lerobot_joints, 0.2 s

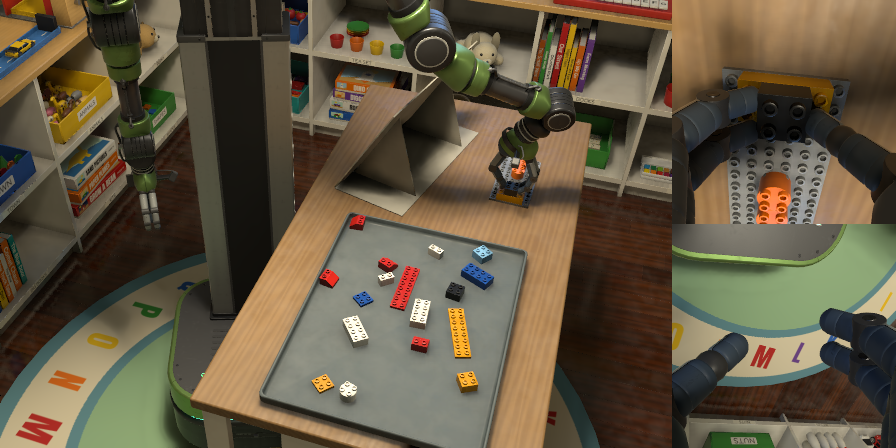R joints -11 -29 30 0 -18 0, -78 -253 626, 38 8 -92, 90 19 39, 45, tips 0 -32 145, 12 30 147, -12 30 147. L joints 90 24 43 -14 -102 -22, 58 647 827, 2 3 -100, -39 -92 -3, 25, tips 0 21 144, 12 -22 146, -12 -22 145. Torso joints 802. Base. Camera 1532 134 1989, -76 5 -65, 5 100 1
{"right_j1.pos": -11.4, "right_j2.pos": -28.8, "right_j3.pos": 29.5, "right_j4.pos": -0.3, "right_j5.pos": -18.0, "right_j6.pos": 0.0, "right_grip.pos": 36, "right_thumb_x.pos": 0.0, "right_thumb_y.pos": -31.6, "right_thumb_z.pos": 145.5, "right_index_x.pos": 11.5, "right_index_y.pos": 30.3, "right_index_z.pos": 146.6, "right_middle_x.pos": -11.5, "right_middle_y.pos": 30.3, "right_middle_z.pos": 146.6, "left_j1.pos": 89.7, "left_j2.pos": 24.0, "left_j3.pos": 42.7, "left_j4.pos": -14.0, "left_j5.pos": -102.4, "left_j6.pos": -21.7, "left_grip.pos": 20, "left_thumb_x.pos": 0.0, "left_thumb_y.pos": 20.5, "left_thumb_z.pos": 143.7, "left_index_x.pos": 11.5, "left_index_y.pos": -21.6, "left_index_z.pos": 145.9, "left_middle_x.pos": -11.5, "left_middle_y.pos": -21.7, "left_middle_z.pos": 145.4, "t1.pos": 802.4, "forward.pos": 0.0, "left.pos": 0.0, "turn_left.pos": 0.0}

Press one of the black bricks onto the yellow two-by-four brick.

{"right_j1.pos": -11.4, "right_j2.pos": -29.2, "right_j3.pos": 30.1, "right_j4.pos": -0.3, "right_j5.pos": -18.2, "right_j6.pos": 0.0, "right_grip.pos": 36, "right_thumb_x.pos": 0.0, "right_thumb_y.pos": -32.5, "right_thumb_z.pos": 145.2, "right_index_x.pos": 11.5, "right_index_y.pos": 30.7, "right_index_z.pos": 146.7, "right_middle_x.pos": -11.5, "right_middle_y.pos": 30.7, "right_middle_z.pos": 146.7, "left_j1.pos": 89.8, "left_j2.pos": 23.6, "left_j3.pos": 43.7, "left_j4.pos": -14.1, "left_j5.pos": -103.0, "left_j6.pos": -21.8, "left_grip.pos": 10, "left_thumb_x.pos": 0.0, "left_thumb_y.pos": 21.5, "left_thumb_z.pos": 143.7, "left_index_x.pos": 11.5, "left_index_y.pos": -22.6, "left_index_z.pos": 145.9, "left_middle_x.pos": -11.5, "left_middle_y.pos": -22.7, "left_middle_z.pos": 145.4, "t1.pos": 802.1, "forward.pos": 0.2, "left.pos": 0.1, "turn_left.pos": 0.0}
